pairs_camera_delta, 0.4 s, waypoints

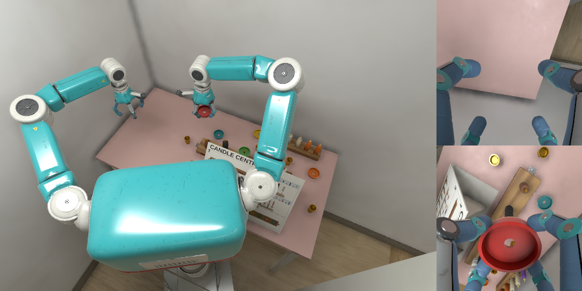R -57 -140 1041, 0 55 84, 64 -64 42, 51, tips 0 -32 123, 32 0 123, 0 33 123, -32 0 123. L -374 -155 1099, 0 53 85, 50 73 -46, 78, tips 0 45 123, 45 0 123, 0 -45 123, -45 0 123. Base. Camera 1177, 0 -54 -84

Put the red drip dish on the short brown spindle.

R: position x=+1 y=+11 z=+48 rotation rx=-0.1 ry=+0.5 rz=+0.3 grip=-15 thumb thumb_x=+0 thumb_y=+16 thumb_z=-5 index index_x=-23 index_y=+3 index_z=-9 middle middle_x=-2 middle_y=-24 middle_z=-9 ring ring_x=+23 ring_y=+4 ring_z=-8 | L: position x=+7 y=-3 z=+4 rotation rx=-0.4 ry=+0.7 rz=+0.8 grip=+1 thumb thumb_x=+0 thumb_y=+0 thumb_z=+0 index index_x=+0 index_y=+0 index_z=+0 middle middle_x=+0 middle_y=-1 middle_z=+0 ring ring_x=+0 ring_y=+0 ring_z=+0 | base forward=-1 left=+2 turn_left=-2.0
